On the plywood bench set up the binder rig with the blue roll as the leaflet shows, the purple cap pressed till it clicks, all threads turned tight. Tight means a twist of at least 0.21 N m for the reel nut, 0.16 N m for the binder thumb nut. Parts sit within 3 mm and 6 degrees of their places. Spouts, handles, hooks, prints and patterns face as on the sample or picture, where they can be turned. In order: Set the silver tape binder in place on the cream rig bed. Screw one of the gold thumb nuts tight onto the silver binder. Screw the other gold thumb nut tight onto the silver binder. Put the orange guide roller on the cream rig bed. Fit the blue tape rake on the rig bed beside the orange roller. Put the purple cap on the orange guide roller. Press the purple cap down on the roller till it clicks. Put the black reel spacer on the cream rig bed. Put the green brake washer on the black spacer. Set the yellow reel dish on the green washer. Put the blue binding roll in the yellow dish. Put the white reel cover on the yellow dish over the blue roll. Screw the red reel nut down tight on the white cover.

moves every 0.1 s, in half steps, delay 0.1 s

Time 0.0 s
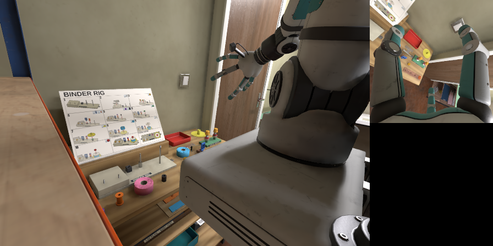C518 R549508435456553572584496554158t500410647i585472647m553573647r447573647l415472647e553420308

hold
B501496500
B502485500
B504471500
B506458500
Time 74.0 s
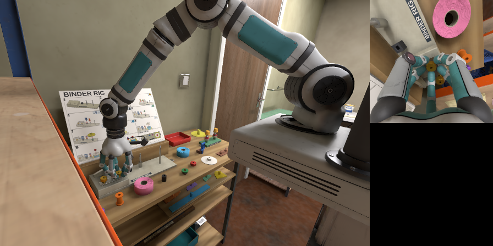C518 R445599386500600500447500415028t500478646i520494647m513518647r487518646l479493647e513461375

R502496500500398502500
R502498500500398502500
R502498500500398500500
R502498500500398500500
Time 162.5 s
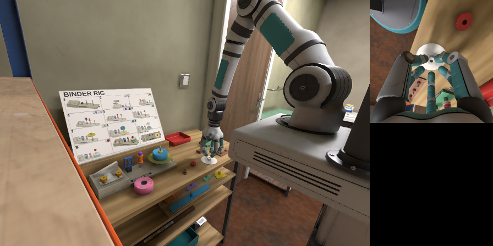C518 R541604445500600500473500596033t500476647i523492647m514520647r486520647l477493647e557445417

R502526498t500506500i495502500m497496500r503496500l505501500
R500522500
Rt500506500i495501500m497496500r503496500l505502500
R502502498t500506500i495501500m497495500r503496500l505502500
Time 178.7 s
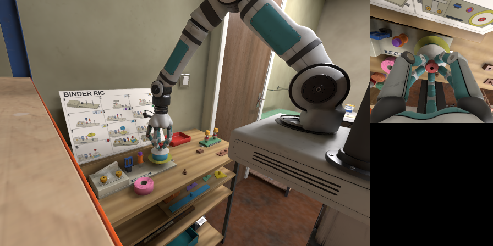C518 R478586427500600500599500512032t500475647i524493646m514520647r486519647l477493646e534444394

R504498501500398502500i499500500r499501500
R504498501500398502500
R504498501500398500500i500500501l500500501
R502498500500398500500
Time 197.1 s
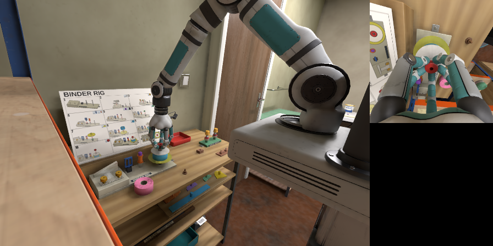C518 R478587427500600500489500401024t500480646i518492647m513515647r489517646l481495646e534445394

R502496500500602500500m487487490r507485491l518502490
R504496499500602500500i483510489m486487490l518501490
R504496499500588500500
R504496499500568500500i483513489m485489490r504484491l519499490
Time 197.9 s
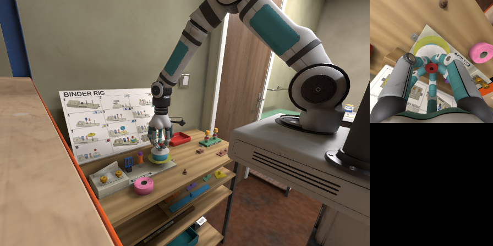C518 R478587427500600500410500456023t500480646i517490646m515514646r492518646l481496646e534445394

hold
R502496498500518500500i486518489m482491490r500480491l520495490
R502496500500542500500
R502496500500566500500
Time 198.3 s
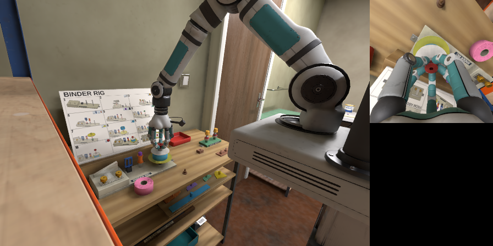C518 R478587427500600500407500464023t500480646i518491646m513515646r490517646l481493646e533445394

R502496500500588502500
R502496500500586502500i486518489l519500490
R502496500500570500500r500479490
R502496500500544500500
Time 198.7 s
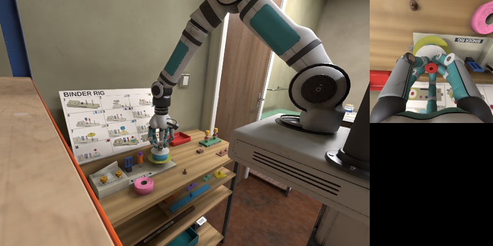C518 R478587427500600500402500520024t500480646i518493646m514514646r492518646l481493646e534445394

Rt501512493i486513490m481494490
Rt501512493m481495491l521496489
hold
Rt501511494i486508492m485493492r502481491l519500490
R504496502500494500500t500505498i494505497m494497497r500491497l509499496
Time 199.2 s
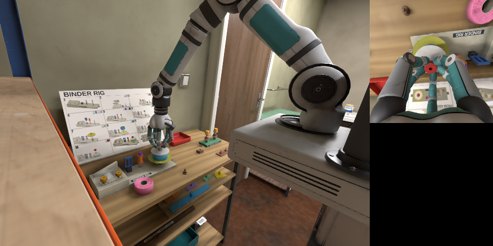C518 R478587427500600500405500531023t500480646i518495646m514512646r492518646l480494646e534445394

R504496502500482500500t500499500i500501500m500501500r499500500l500500501
R504496501500484500500i501501500r499500500l499499500
R504496501500492500500m499501500r499500500
Rt500500499i500500499m499501499r499500499l499499499
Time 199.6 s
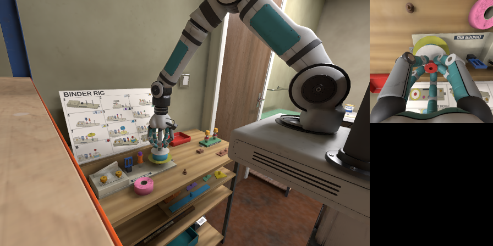C518 R478587427500600500402500522027t500478646i520494647m516514646r492520646l478494647e534445394

Rt500498499i501500499m500501499r498501499l498499499
R502496500t500494500i506498499m502506499r495503500l495498500
Ri507497499m502508500r493503500
Rt500497501i505498500m501507501r494502501
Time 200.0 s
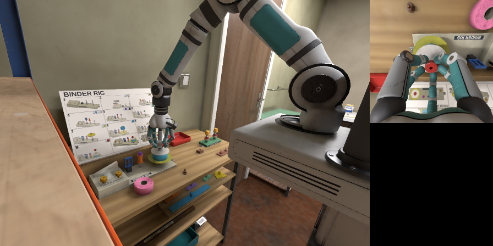C518 R478587427500600500402500521033t500475646i523493646m516517645r489522646l476493646e534445394

Rm500504501r496500500l499499500
Rr498499501
hold
R504498501t500499500m500501500r499500500l499499500
R504490501t500495500i504498500m502504500r497503500l496498500
R504480501t500492500i507497500m504506500r495506500l493497500
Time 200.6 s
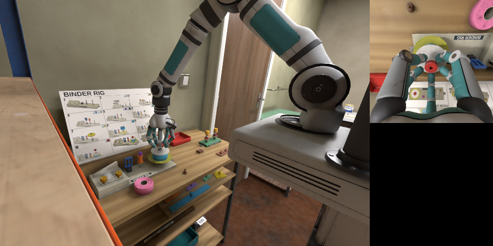C518 R478587427501600500402501521039t500473647i526492646m517522646r484522647l474492646e534445394

R504466497t500490500i510496500m506508500r494509500l490497500
R505454493t500489500i511496500m507509500r493510500l489497500
R511446479500498502500t500489500i512496500m507510500r493510500l488496500
R518442466500494500500t500489500i511497500m507510500r493510500l489496500
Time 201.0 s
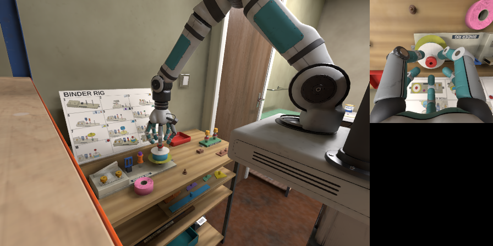C518 R479580426500600500402500521059t500462647i535488646m522530646r478530647l465489646e537441392

R522440456500492500500
R524442455500492500500
R521448458500494500500r499501500
R519454464498496500500
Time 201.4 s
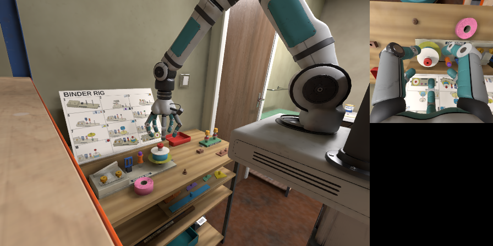C518 R483567417500600500401500516081t500452647i546485646m529539646r471539647l454485647e546432384

R515464474
R512476481
R507486489
hold
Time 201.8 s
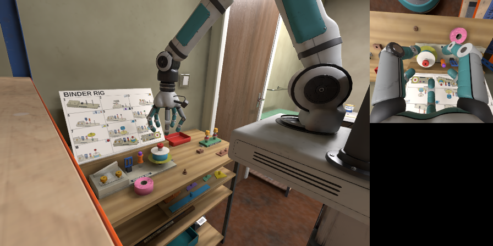C518 R486560411500600500401500514082t500451647i546485646m529540646r471540647l454485646e553427379

R502498500500498500500
hold
hold
hold
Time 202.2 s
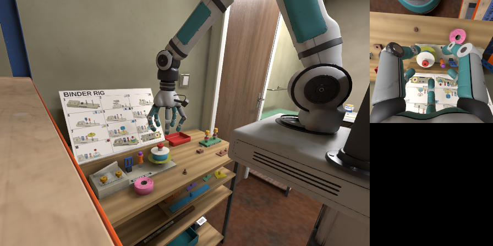C518 R486559411500600500401500513082t500451647i546485646m529540646r471540647l454485646e553427379

hold
hold
hold
hold
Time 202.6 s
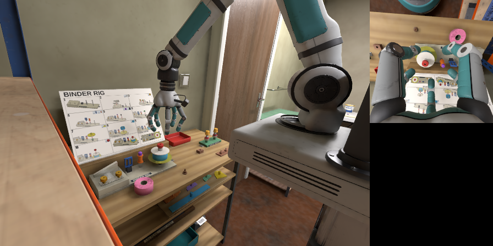C518 R486559411500600500401500513082t500451647i546485646m529540646r471540647l454485646e553427379

hold
hold
hold
hold
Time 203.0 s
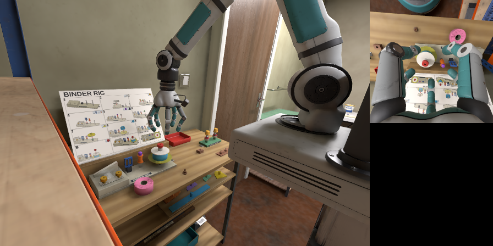C518 R486559411500600500401500513082t500451647i546485646m529540646r471540647l454485646e553427379

done
